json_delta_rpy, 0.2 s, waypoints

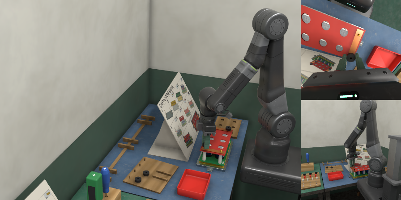R 333 113 888, 0 0 -100, -41 91 0, 27. Base. Camera 108 1512 1766, 29 -85 -43, -94 -33 2

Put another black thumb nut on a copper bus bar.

{"arm": {"position": {"x": -0.3, "y": -0.1, "z": -6.4}, "grip": 0.00}, "base": {"forward": 0.1, "left": 0.0, "turn_left": 0.0}}
